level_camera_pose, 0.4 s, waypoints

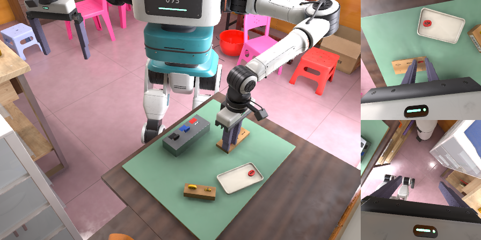R -366 458 772, 0 100 0, -98 0 19, 128. L 159 687 584, 0 100 0, -70 0 -71, 28. Base. Camera 728, 0 70 71, 100 0 0
R408614443500600500402500519128 L540672396500600500430500429028 B500500500

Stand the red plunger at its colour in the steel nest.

L540672396500600500430500429011
